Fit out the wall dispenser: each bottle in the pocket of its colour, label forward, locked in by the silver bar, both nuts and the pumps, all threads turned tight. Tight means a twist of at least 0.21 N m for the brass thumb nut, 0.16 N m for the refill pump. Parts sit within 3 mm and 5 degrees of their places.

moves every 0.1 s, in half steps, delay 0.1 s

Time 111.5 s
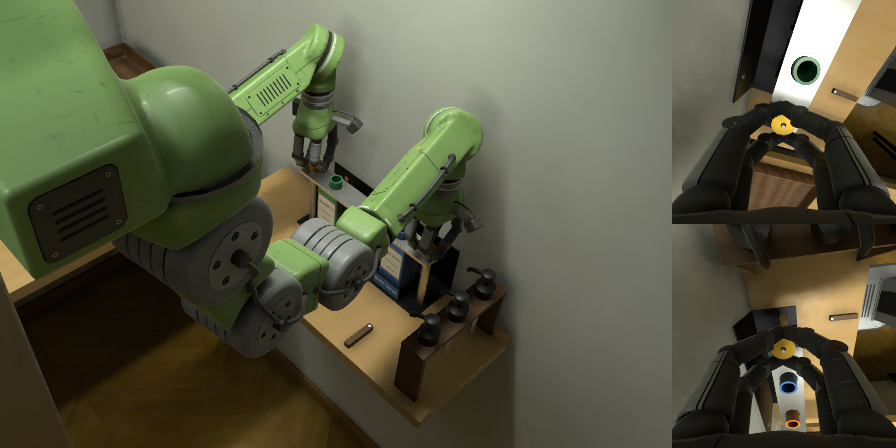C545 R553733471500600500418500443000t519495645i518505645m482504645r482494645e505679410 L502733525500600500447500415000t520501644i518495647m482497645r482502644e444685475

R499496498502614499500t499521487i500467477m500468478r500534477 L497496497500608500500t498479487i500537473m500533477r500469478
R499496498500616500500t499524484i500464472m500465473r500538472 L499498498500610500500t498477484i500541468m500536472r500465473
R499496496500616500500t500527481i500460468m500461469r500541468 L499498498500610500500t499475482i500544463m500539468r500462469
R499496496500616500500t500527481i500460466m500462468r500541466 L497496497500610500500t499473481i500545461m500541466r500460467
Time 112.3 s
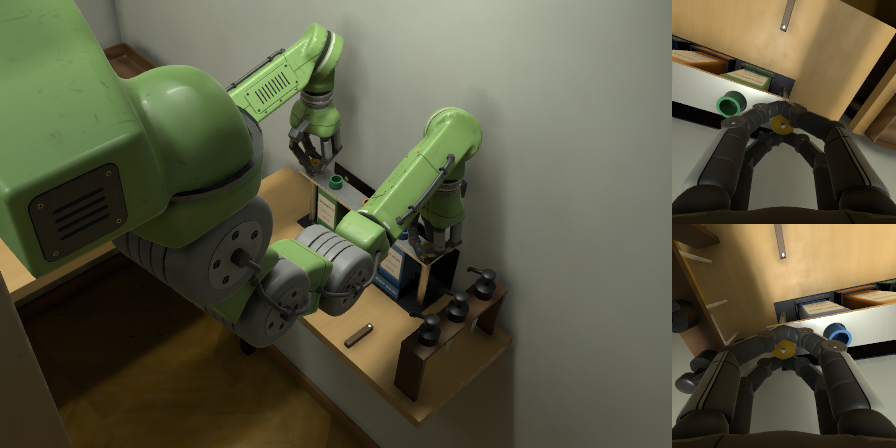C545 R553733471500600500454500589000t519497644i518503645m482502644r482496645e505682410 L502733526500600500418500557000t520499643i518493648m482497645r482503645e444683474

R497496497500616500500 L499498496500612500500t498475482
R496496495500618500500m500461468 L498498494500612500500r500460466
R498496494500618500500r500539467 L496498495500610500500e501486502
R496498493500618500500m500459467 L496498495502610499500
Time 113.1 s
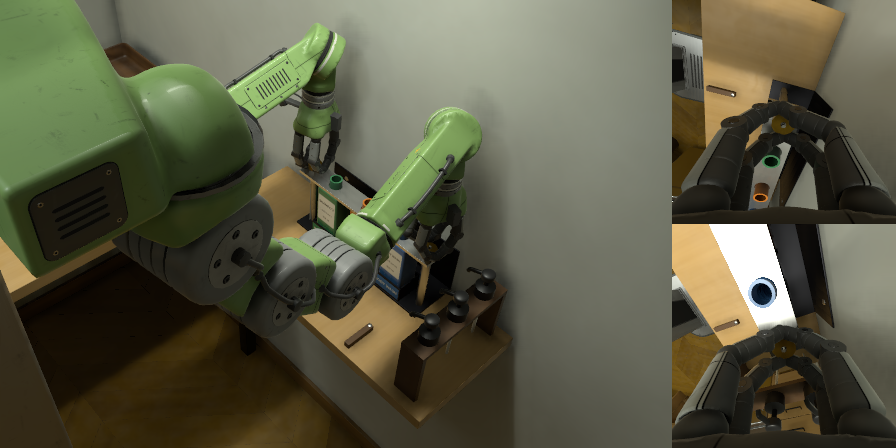C545 R553733471500600500593500538000t520496644i518503645m482505645r482497644e505684410 L502733525500600500563500578000t520499642i518492648m482498645r482504645e444678474

L496500498500610500500
L496500498502604499500
L496500498500566497500
L496500498499524498500
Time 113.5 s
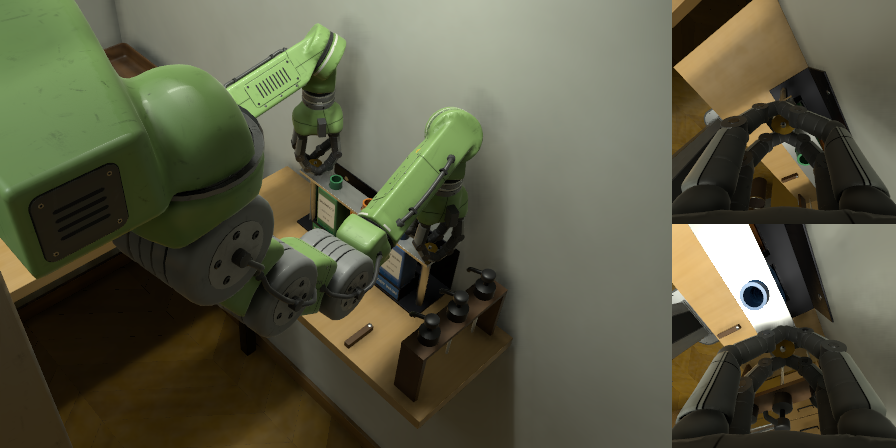C545 R553733471500600500594500533000t519497643i518504645m482505645r482497644e506684410 L502733525500600501599500513000t520499642i518492648m482498645r482504645e444676474

Lr500458465
Rt499526482 L496500498500500500500
hold
L496500498500498500500i500547460m500539467r500458465
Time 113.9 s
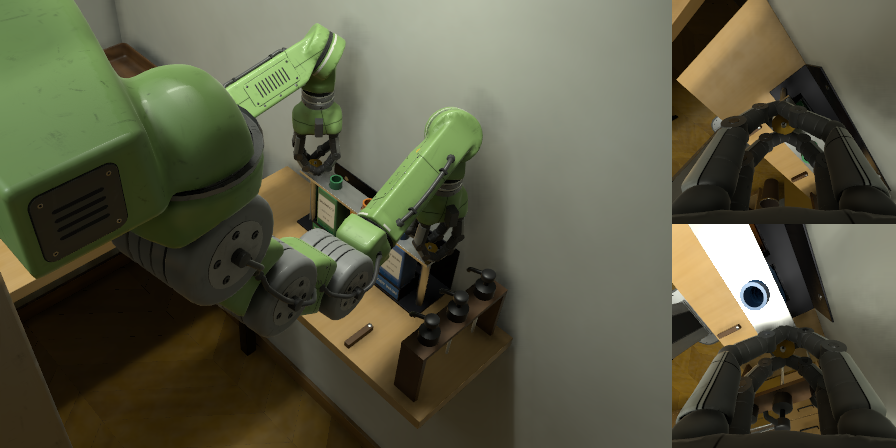C545 R553733471500600500594500533000t519498643i518504646m482505645r482497644e506684410 L502733525500600501600500509000t520499642i518492648m482498645r482505646e443676474

L496500498499492498500t498485490i500537473m500528479r500468477
L496500498499478498500t499503500i500513491m500505495r500491494
Ri500458464 L496500498500440500500t499516504i500493498m500487502r500510501
L496498498500402500500t499516504i500490499m500485503r500512501
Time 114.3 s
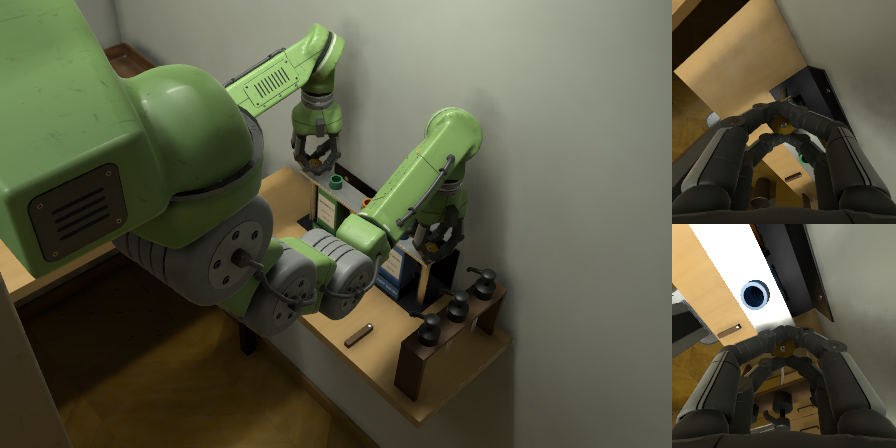C545 R553733471500600500594499533000t520499642i518504646m482505645r482497644e506684410 L502733525500600500598500521000t520502643i518493647m482498644r482504645e443677474

Rt499523484m500457465 L497496500500384500500m500484503r500515503
L499496498499380498500t499507501i500492501r500512502
L499496498500380497500t499502500i500497500m500496500r500506500
L497498497500380500500m500501500r500501500
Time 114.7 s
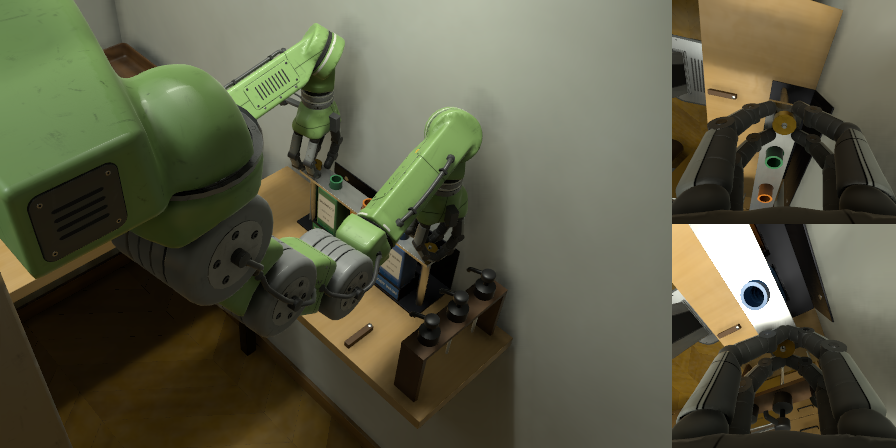C545 R553733471500600500594499533000t520499642i518505647m482505645r482497645e506684410 L502733525500600500549500587018t519517647i518483647m482482647r482518647e443679474

Rt498523484 L499498498500382500500m500501500r500498500
L497498500500382500500m500501500
Ri500456462 L496498498500380500500
L497498497500388500500
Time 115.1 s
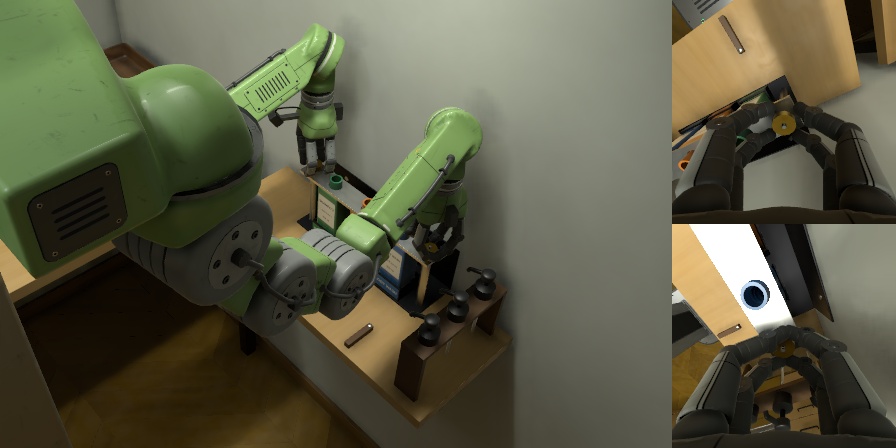C545 R553733471500600500594499533000t520499642i518506647m482505645r482497644e506684410 L502733525500600500463500593019t518517646i518483646m482483647r482518647e444681474

L499496498500430500500
hold
L496498498500496500500
hold
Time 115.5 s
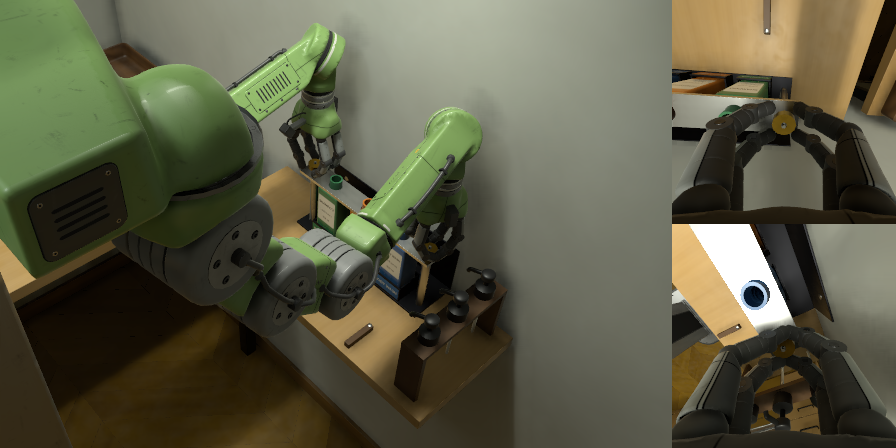C545 R553733471500600500594499533000t520499642i518506647m482505645r482497644e506684410 L502733525500600500428500570019t518517646i518483646m482483647r482517647e444682474

hold
L499498498t500497500i500502500m500503500r500497500
Lt500495500i500504500m500505500r500495500
Li500504500r500494500
Lt500495500i500505500m500505500r500494500
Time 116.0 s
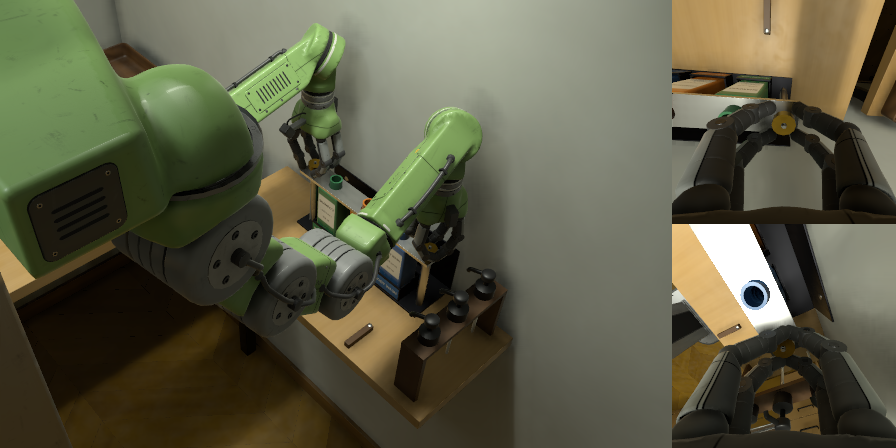C545 R553733471500600500594499533000t520499642i518506647m482505645r482497644e506684410 L502733525500600500428500569013t518514647i518485646m482486647r482514647e444682474

Lt500495500i500505500m500505500r500494500
Lt500495500i500505500m500505500r500494500
Lt500495500i500505500m500502500r500494500
Lt500495500i500505500m500500499r500499499
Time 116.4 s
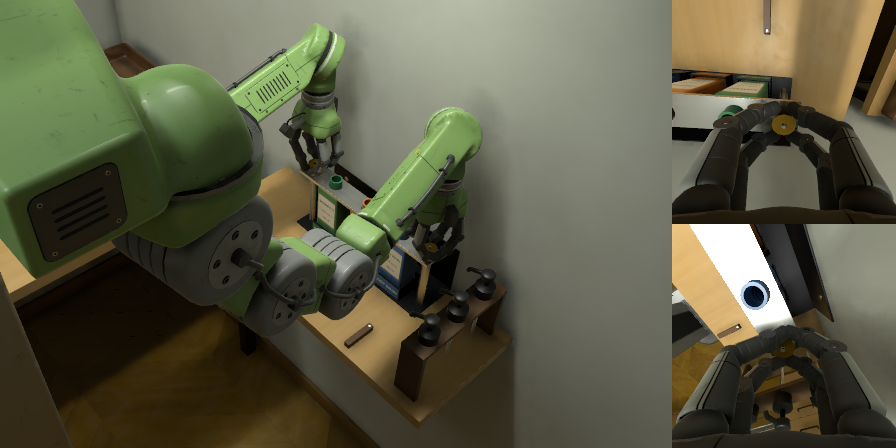C545 R553733471500600500594499533000t520499642i518506647m482505645r482497644e506684410 L502733525500600500428500569004t518509647i518489646m482489647r482509647e444682474

Li500505500
Lt500493496i500510495m500512495r500487494
Lt500481488i500527483m500530483r500469482
Lt500471479i500540468m500543469r500456467
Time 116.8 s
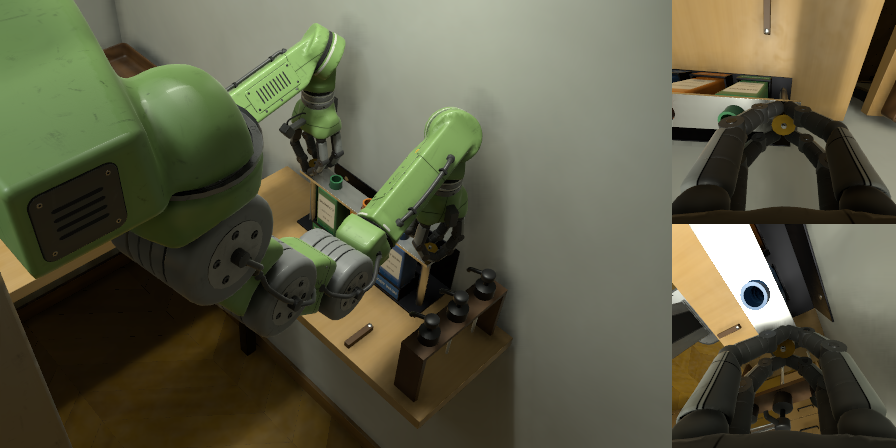C545 R553733471500600500594499533000t520499642i518506647m482505645r482497644e506684410 L502733525500600500428500569000t519506647i518492647m482490646r482508647e444682474

Lm500539471
L497494497499502498500t499473480i500540467m500538469r500459465
L497494497499504498500t499476484i500537472m500535474r500462470
L497494497502506499500t499474481i500540467m500538469r500459465
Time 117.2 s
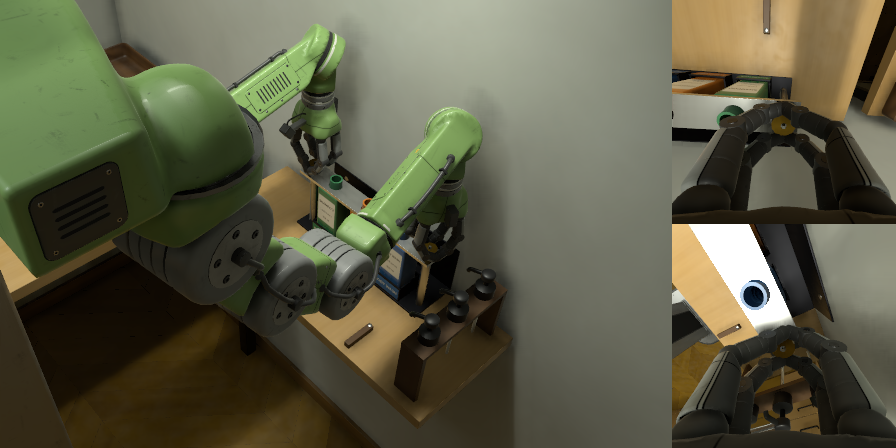C545 R553733471500600500594500533000t520499642i518506647m482505645r482497644e506684410 L502733526500600500428500570000t520501644i518495645m482497643r482503645e444682475

L497494497502510499500
L497496497500522500500t499476483i500538470m500536473r500461469
L497496497500538500500t499475482i500539468m500537472r500459467
L497496497500568500500t499476483i500539469m500536473r500460468
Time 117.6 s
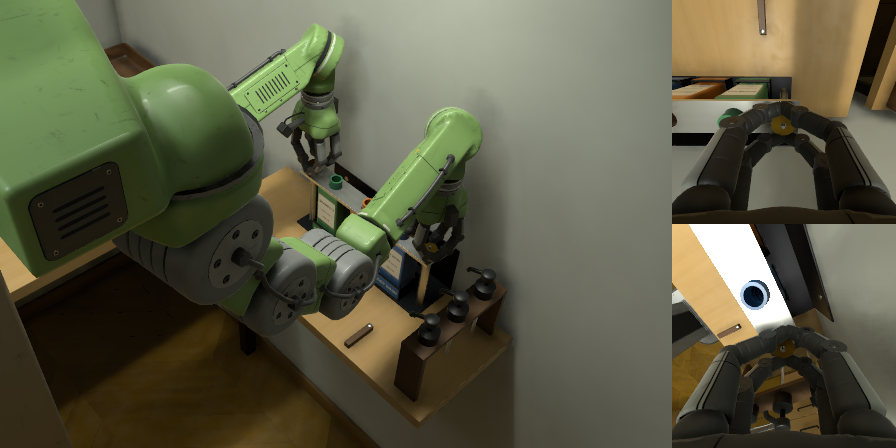C545 R553733471500600500594499533000t520499642i518506647m482505645r482497644e506684410 L502733526500600500435500576000t520501643i518494646m482497643r482503645e444682474

L497496497500596500500t499482489i500533477m500529481r500466476
L497496497500610500500t498481488i500535475m500531478r500464473
L496496495500612500500t498478485i500539470m500534474r500460468
L496496495500612500500t498475482i500543464m500538469r500457463
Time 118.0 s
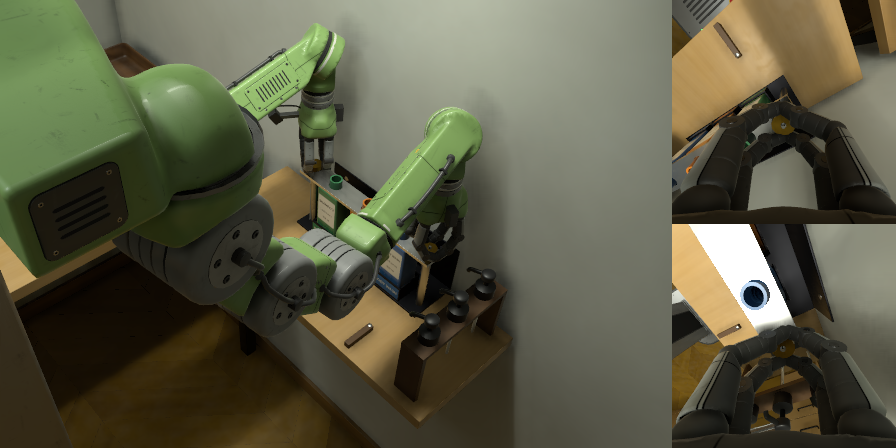C545 R553733471500600500594500533000t520499642i518506647m482505645r482497644e506684410 L502733526500600500493500600000t520500643i518493646m482498643r482505646e444680474

L497496497500612500500
Re503498503 L497496497502612499500r500456462e501482502
L496496495502612499500
L495496497500614500500
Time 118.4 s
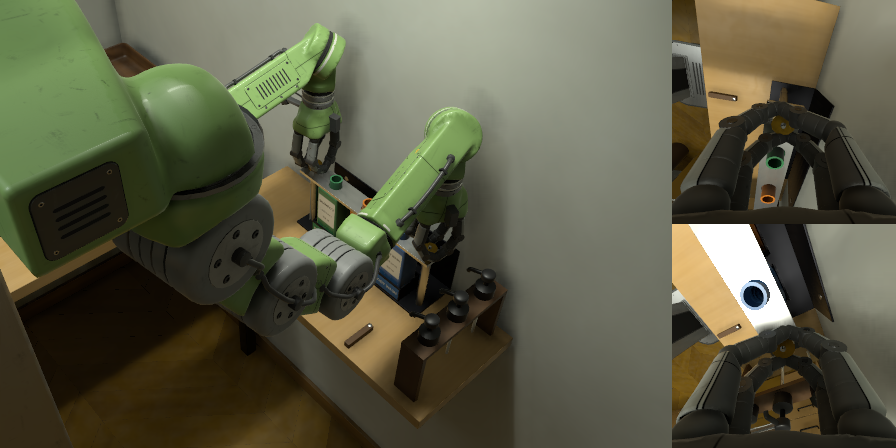C545 R553733471500600500594499533000t520499642i518506647m482505645r482497645e506684410 L502733525500600500569500572000t520499642i518493647m482498643r482505646e443678474

L496496498500606500500
L496498498500566500500
L496498498500524500500
Lm500536470
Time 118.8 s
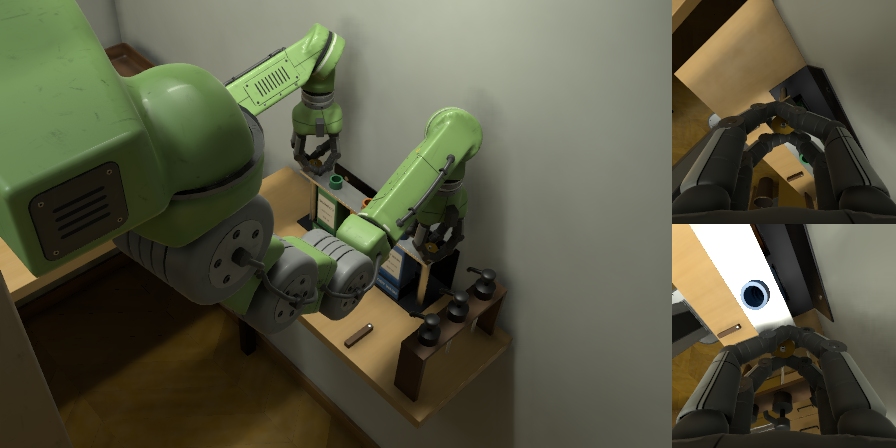C545 R553733471500600500594500533000t520500642i518506647m482505645r482497645e506684410 L502733525500600500599500511000t519498641i518491647m482499643r482506647e443676474

Lr500454461
Rt499522485i500457464m500458466r500539468 Lt499478484m500536471r500455461
Rt499513492i500468476m500469479r500528480 Lt499488492i500534476m500524483r500466475
Rt499492501i500495493m500496495r500501496 Lt499510501i500507493m500498498r500494493
Rt499477505i500516499m500517501r500480502 Lt499525505i500486499m500478504r500516499
Rt499476505i500520500m500519501r500478502 Lt499526505i500483500m500476504r500518500
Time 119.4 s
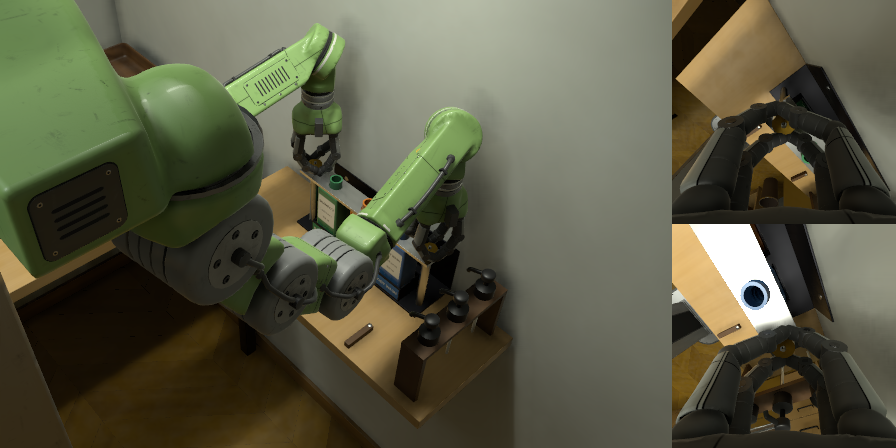C545 R554733471501600500594499533000t520499642i518505646m482506645r482496644e506684410 L502733525500600500600500509000t520500641i518491647m482499642r482507647e443675474

Rt499477505i500523503r500477504 Lt499522505i500481502m500478505
Rt499490501i500512501 Li500490501m500487502
Rt499498500i500504500r500496500 Lt500502500m500495500
L499498498m500499500
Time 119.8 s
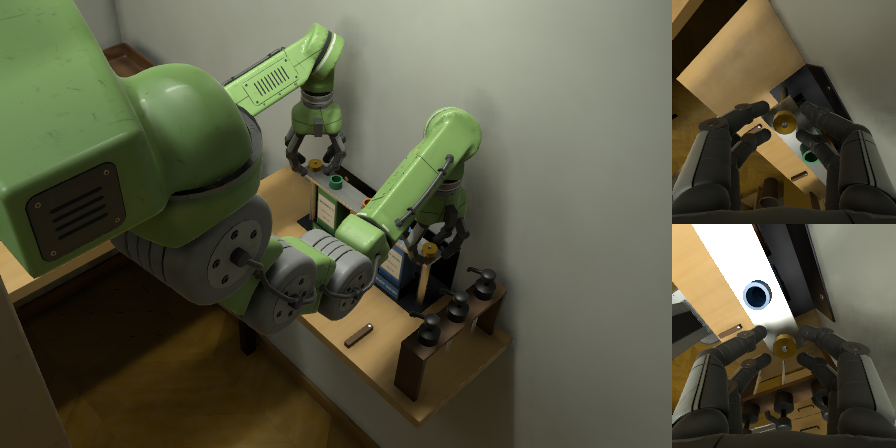C545 R553733471500600500594500533037t519473647i518526646m482524646r482475647e505684410 L502733525500600500600500509035t518526647i518475647m482476646r482524647e443675474

R500492497500494500500t500502500i500499500r500501500 L500490497500494500500
R500484497500484500500 L500484497500482500500
R500480494500454500500 L499480496500448500500
R502482493500424500500 L497482497502412499500
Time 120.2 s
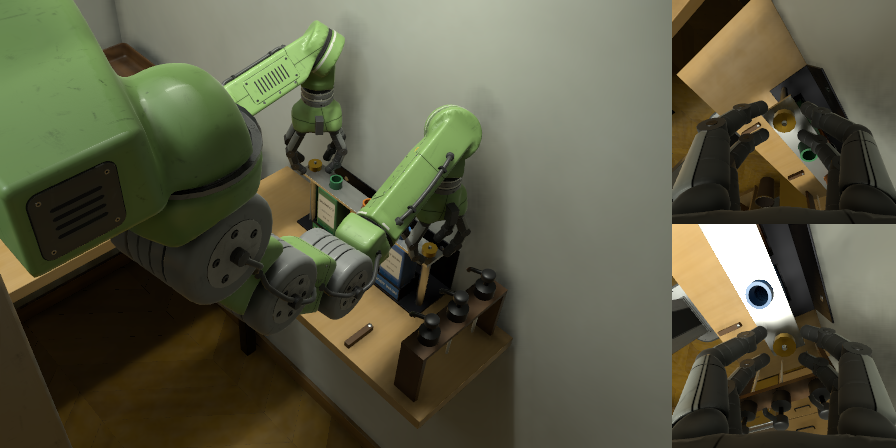C545 R553732471500600500592500538036t518474647i518526646m482525646r482474647e506684411 L502732525500600500599500515035t519526646i518474647m482474646r482525647e443675474

R506488492500410500500 L499488496500394500500
R510496494500408500500 L502496496500392500500
R514498498500408500500 L504498499500392500500
R515498502500406500500 L506498500500390500500
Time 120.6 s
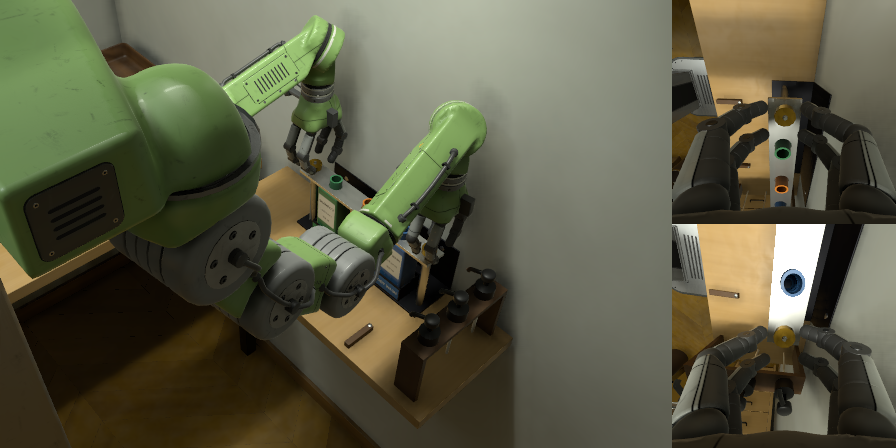C545 R554729470500600500554500584035t518474647i518526646m482525646r482475647e507683410 L502729525501600500565499576035t519526646i518474647m482474646r482525647e444677474

R511498506500406500500 L506498500500390500500
R505500509500410500500 L505498503500392500500
R502504509500426500500 L502498506500392500500
R498512507500446500500 L499498508500392500500
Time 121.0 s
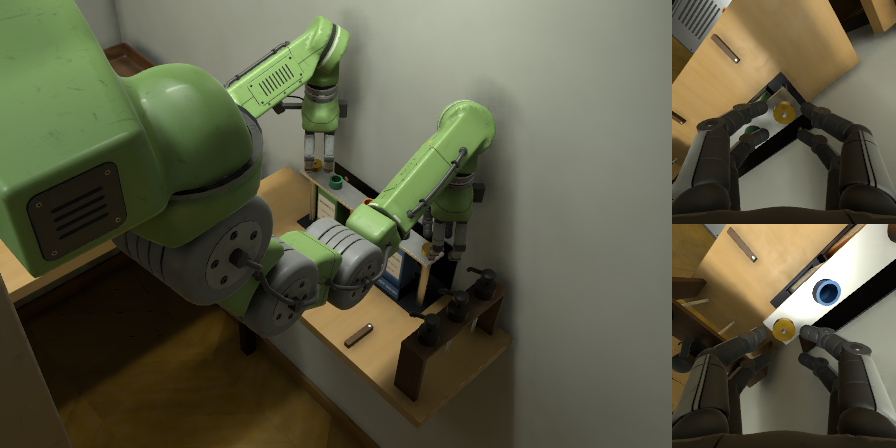C545 R557730471499600500488500599035t518474647i518526646m482525646r482475647e509680412 L504729526500600500489500599035t519526646i518474647m482474646r482525647e445678475

R494516502500466500500 L498498510500390500500
R496512501502480499500 L495498510500390500500
R499508498 L492496509502392499500
L488498508502392499500
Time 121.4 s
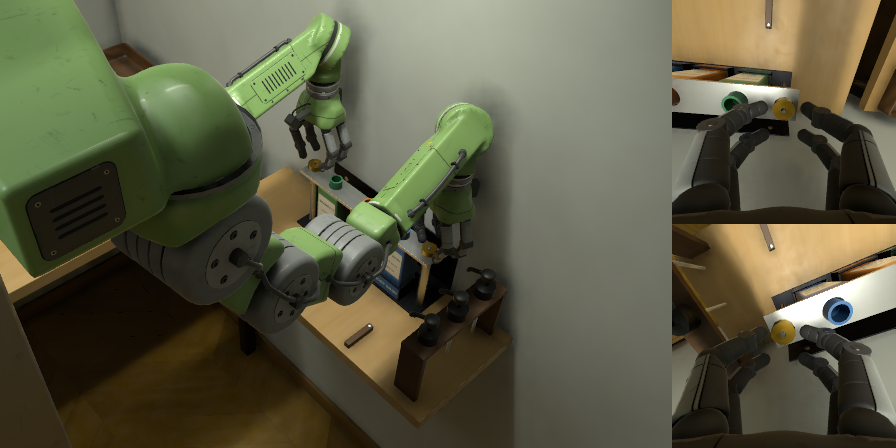C545 R557733473500600500459500591035t518474647i518526646m482525646r482475647e509679413 L504729528500600500420500560035t519526646i518474647m482474646r482525647e446679477

L486498505499390498500
L483498502499390498500
L482498497500392500500
R497498497 L483500493500396500500
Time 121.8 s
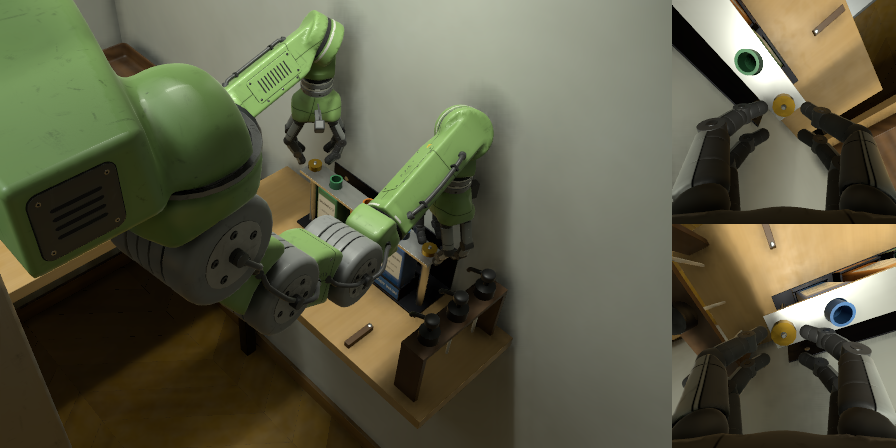C545 R557733473500600500459500591035t518474647i518526646m482525646r482475647e508680413 L501729530500600500401500484035t519526646i518474647m482474646r482525647e445681477

L486508493500418500500
L492514494500442500500
L495516494500464500500
L496512495500480500500
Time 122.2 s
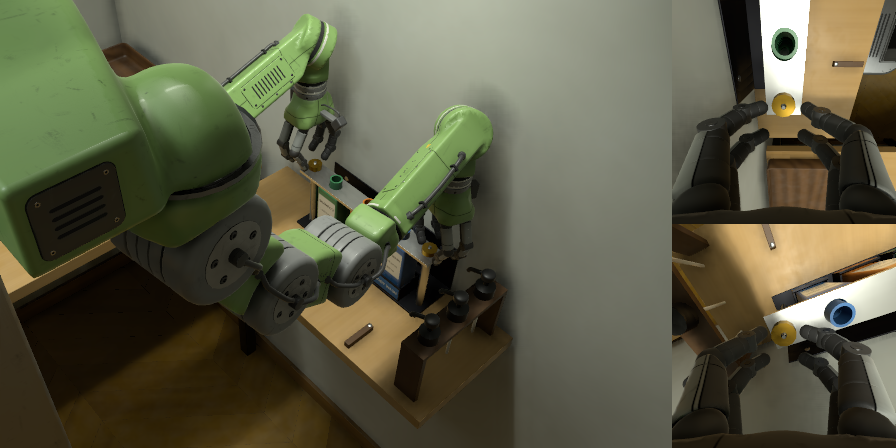C545 R557733472500600500459500591035t518474647i518526646m482525646r482475647e508680412 L498731529500600500429500429035t519526646i518474647m482474646r482525647e443684476

L497506497500492500500
hold
hold
hold
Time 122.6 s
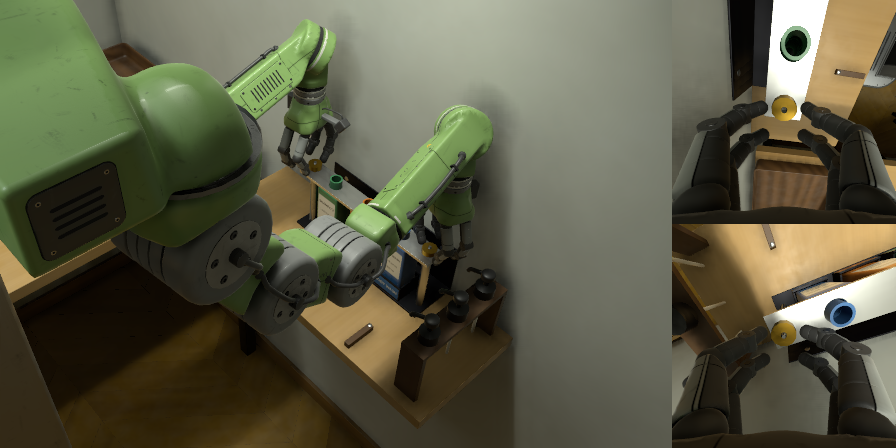C545 R557733473500600500459500591035t518474647i518526646m482525646r482475647e508680412 L498733528500600500436500423035t519526646i518474647m482474646r482525647e443684476

R497498500500486500500 L500498497500514500500
R496496501499470498500 L503498500500526500500
R497496503499466498500 L504498502502530499500
R497498503500468500500 L503498503502528499500
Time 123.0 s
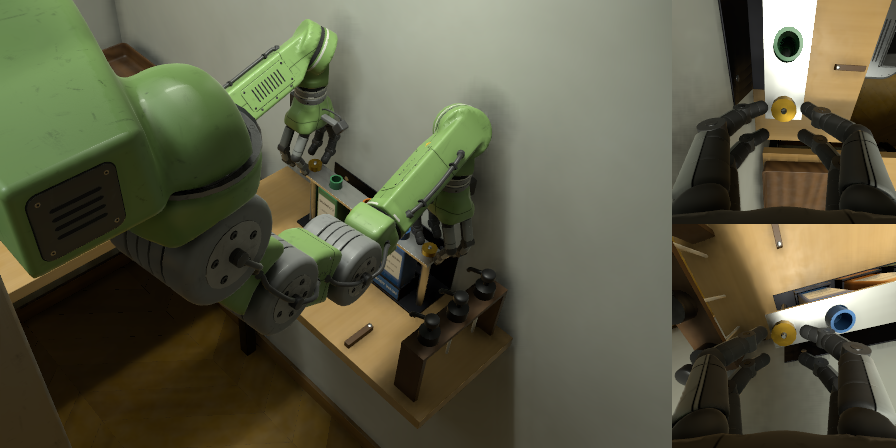C545 R557733473500600500447500585035t518474647i518526646m482525646r482475647e508679413 L499733529500600500427500432035t519526646i518474647m482474646r482525647e443684476

R496498501500480500500 L500500500500518500500
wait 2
R500498497
Rt500503500i500498500m500498500r500503500 Lt500498500i500503500m500502500r500497500
Rt500505500i500496500m500495500r500505500 Lt500496500i500505500m500505500r500495500
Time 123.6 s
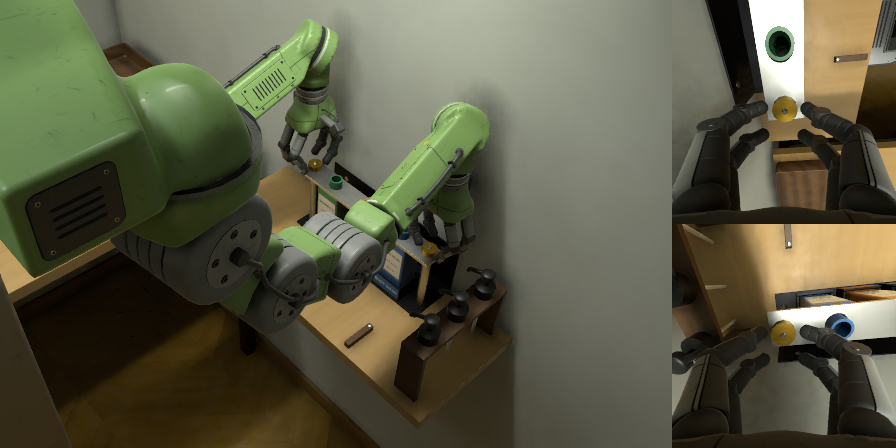C545 R557733474500600500437500578035t518474647i518526646m482525646r482475647e508679413 L499733529500600500420500440035t519526646i518474647m482474646r482525647e443684476

Rt500505500r500505500 Lt500496500r500494500
Rt500505500i500496500m500495500r500505500 Lt500496500i500505500m500505500r500494500
Rt500505500i500496500m500495500r500505500 Lt500496500i500505500m500505500r500494500
Rt500505500i500496500r500505500 Lt500496500i500505500m500505500r500494500
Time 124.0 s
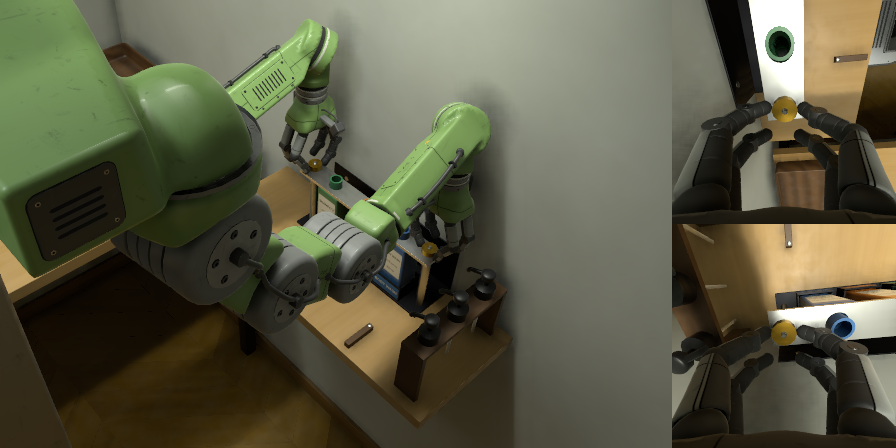C545 R557733474500600500437500578026t518480647i518522646m482521646r482479647e508679413 L499733529500600500420500440027t519521646i518479647m482479646r482520647e443684476

Rt500500499i500499500m500495500r500505500 Lt500501500i500501500m500505500r500494500
Ri500501500m500495500r500505500 Lm500505500r500494500
Rr500505500 Lm500505500r500494500
Rm500495500r500505500 Lm500505500r500494500
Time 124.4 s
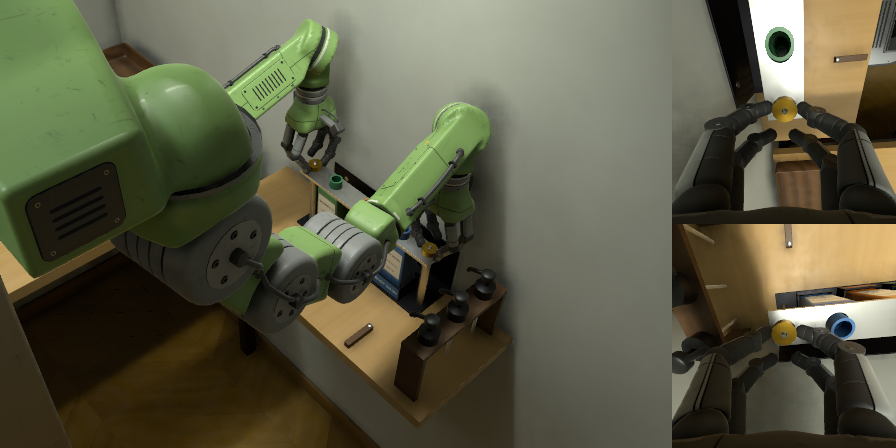C545 R557733473500600500437500578025t518480647i518521647m482515646r482485647e508679413 L499733529500600500420500440025t519521647i518480647m482485646r482513647e443684476

Rt500499500m500495500r500506500 Lm500505500r500494500
Rm500495500r500506500 Lm500505500r500494500
Rm500495500r500506500 Lm500505500
Rm500495500 Lm500505500
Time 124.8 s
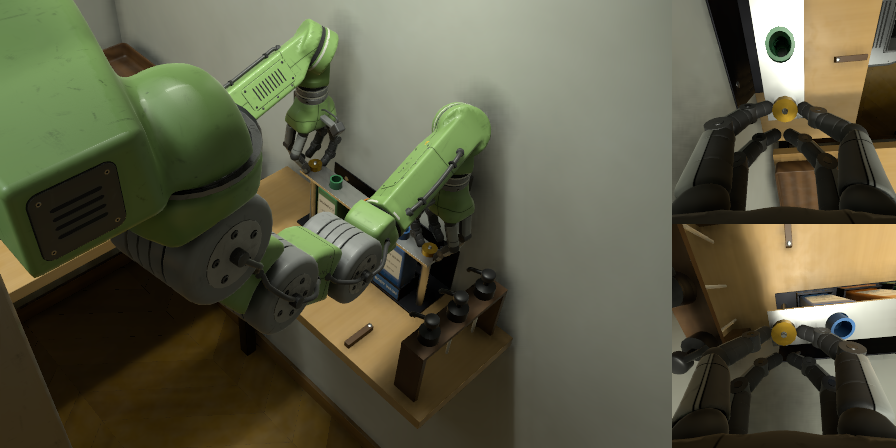C545 R557733473500600500437500578026t518479646i518522647m482510647r482491647e508679413 L499733529500600500420500440025t519522646i518480647m482490647r482506647e443684476

Rm500497500r500501499 Lt500494498i500509497m500508496r500491495
Rt500513496i500480493m500482491r500519490 Lt500481493i500528488m500526485r500473483
Rt500501500i500498500m500497499r500503499 Lt500470485i500543474m500539470r500459467
Rt500501500i500497500m500496499r500504499 Lt500468482i500546469m500542465r500456462
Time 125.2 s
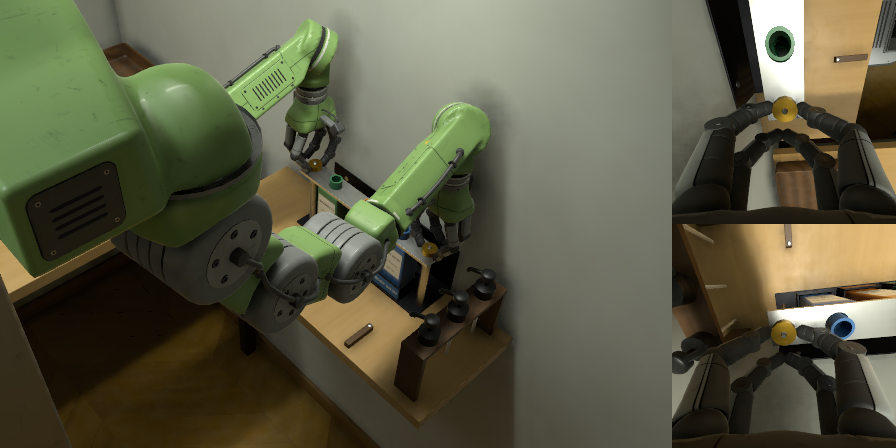C545 R557733474500600500437500578023t518481646i518520646m482506647r482494646e508679413 L499733529500600500420500440021t519519646i518482646m482493646r482504646e443684476

Rt500514494i500479491m500477487r500522487 Lt500467481m500543465
R497498497t500528486i500462478m500462472r500538472
Rt500533481i500455469m500456462r500544462 Lt500468482i500546469
Ri500456471m500457464r500543464 Lm500542466
Rm500457464r500543464
hold
